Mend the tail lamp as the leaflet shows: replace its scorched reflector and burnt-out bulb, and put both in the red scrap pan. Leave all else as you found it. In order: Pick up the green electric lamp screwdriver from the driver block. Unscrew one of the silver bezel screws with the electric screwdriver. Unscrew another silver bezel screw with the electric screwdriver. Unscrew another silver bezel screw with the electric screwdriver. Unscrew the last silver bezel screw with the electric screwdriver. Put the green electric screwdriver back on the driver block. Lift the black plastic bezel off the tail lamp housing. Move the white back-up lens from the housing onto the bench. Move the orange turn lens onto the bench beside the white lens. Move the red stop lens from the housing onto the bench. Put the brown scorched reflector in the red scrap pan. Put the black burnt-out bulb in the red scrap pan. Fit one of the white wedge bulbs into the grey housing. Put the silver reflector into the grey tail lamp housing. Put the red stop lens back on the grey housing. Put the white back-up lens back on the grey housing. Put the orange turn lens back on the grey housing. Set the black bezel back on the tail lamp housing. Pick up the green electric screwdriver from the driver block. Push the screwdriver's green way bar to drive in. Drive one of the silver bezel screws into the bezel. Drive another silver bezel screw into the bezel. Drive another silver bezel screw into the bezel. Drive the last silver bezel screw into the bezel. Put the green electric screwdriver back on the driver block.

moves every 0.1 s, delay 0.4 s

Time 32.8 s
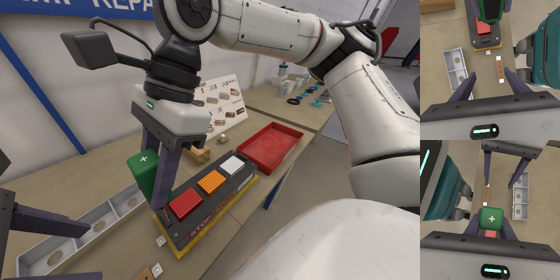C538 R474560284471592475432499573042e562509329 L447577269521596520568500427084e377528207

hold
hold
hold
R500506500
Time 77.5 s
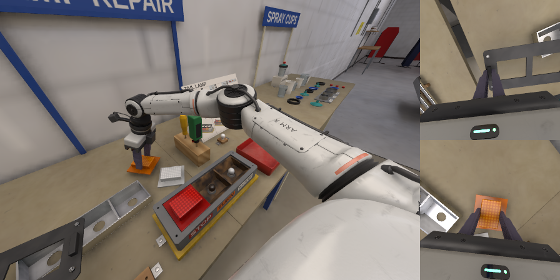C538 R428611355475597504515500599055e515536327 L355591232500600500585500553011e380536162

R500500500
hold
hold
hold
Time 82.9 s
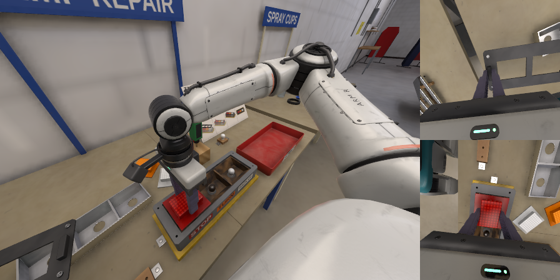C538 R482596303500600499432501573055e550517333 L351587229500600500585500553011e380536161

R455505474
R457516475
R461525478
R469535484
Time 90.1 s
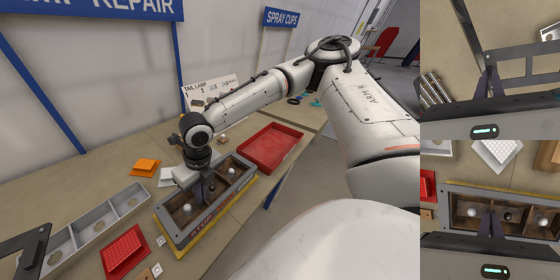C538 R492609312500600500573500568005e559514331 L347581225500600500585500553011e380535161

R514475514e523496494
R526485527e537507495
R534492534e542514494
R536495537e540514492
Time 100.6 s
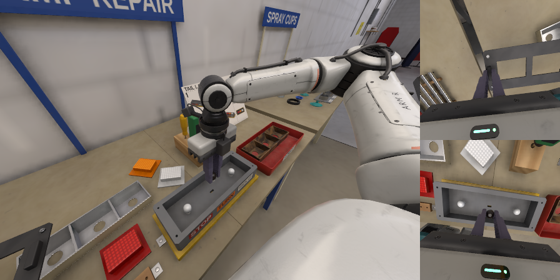C538 R502592322500600500573500568023e576517329 L347581225500600500585500553011e381535161

R537499539
R538501537
R539501536
R541501534
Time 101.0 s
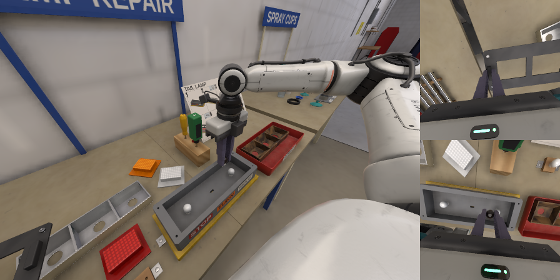C538 R514590339499600499573501568023e586521325 L347581225500600500585500553011e381535161

R542502533
R543503532
R543504531
R544504529e509503492
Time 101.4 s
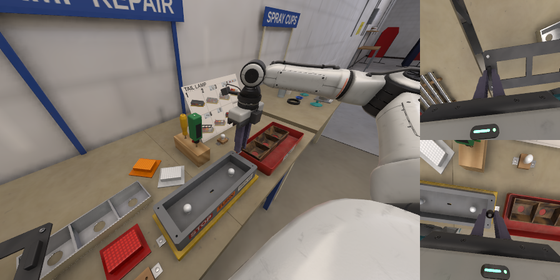C538 R531590355499600499573501568023e597527321 L347581225500600500585500553011e381535161

R545504528
R545504527
R546506525
R548506523
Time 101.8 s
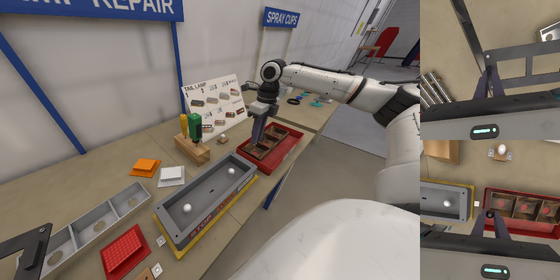C538 R547591367499600499573501568023e603532317 L347581225500600500585500553011e380535161

R548507521
R548507519
R546507515
R539506510
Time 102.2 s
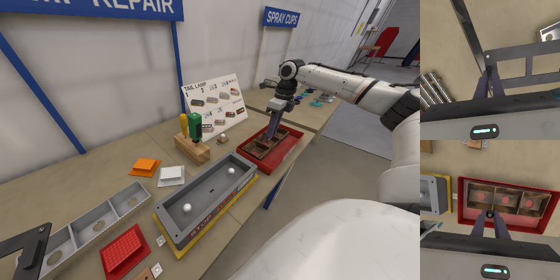C538 R570593380499600499573501568023e606533314 L347581225500600500585500553011e380535161

R530505506
R516503503
hold
R500500500
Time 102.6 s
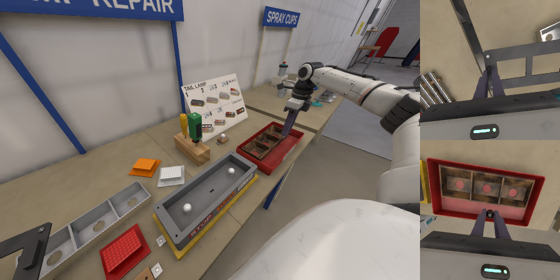C538 R588596386499600500573501568023e606535314 L347581225500600500585500553011e380535161

hold
R499501500499500499500
R499507500497499497500
R500514499495499495500
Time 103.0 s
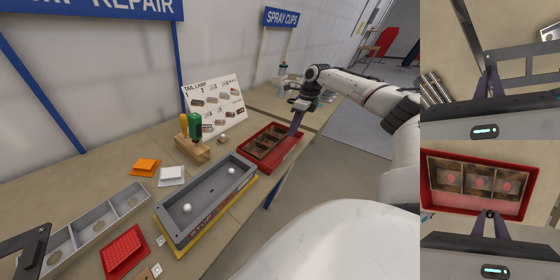C538 R597598388500600500573500568023e607536314 L347581225500600500585500553011e380535161

R500521500e491495509
R500526500499500499500e496499505
R500524500e500505501
R501520499500500500514e500504500
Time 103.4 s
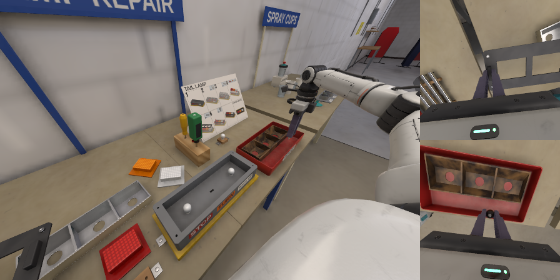C538 R596600388503600497572500569023e605535315 L347581225500600500585500553011e380535161

R500510500e500502500
hold
hold
hold
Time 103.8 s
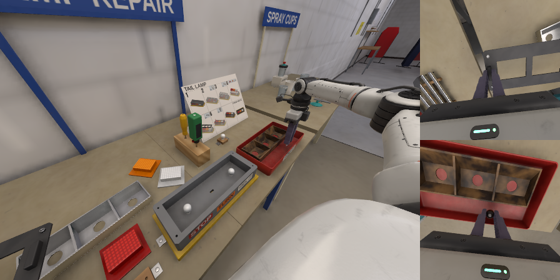C538 R596610388505600495572500569023e603535317 L347581225500600500585500553011e380535161

hold
hold
hold
hold
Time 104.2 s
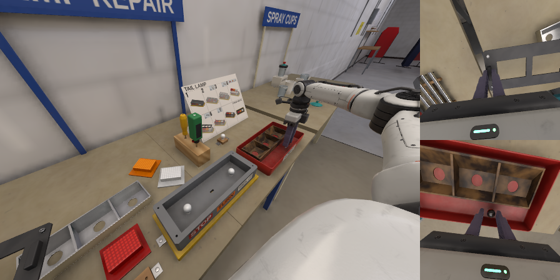C538 R596612388505600495572500569037e603536317 L347581225500600500585500553011e380535161

R499486501
R497473502500499500500
R486476504500492500500
R475486505500485500506
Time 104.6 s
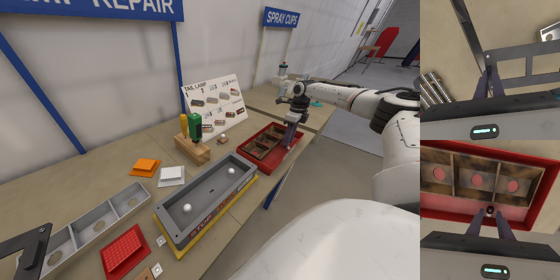C538 R596612388505600495572500569037e603536317 L347581225500600500585500553011e380535161

R468493506500481501500
R466497506500481501500
R465499506501481501500
R465499506501481501500
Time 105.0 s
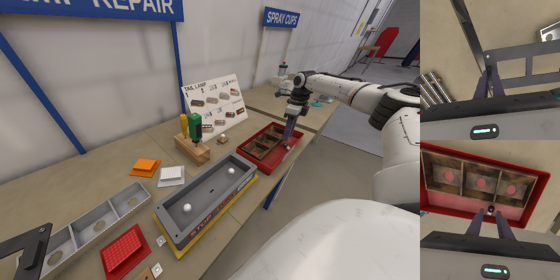C538 R592603389505600495566500575037e602534318 L347581225500600500585500553011e380535162

R466499506500481501500
R466499506500481501500e483492510
R465500506500481501500
R465500506500481502500
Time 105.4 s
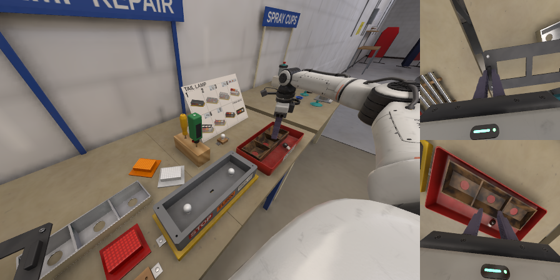C538 R577602392505600498542500591043e597532321 L347581225500600500585500553011e380535161

R466501506500481502500
R466500506500481501500
R466500506500481501500
R466501506500481501500
